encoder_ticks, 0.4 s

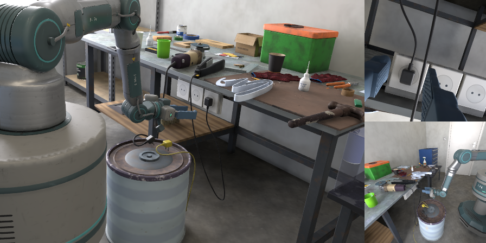R joints 13 80 85 35 -68 -8, 728 -296 584, 69 -71 -17, 72 70 0, 50. Torso joints 24. Camera -656 -370 1078, 93 6 -37, 9 -99 7
2195,2959,3020,2448,1271,1953,50,24

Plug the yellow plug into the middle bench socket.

2176,2910,3012,2549,1496,1873,50,24
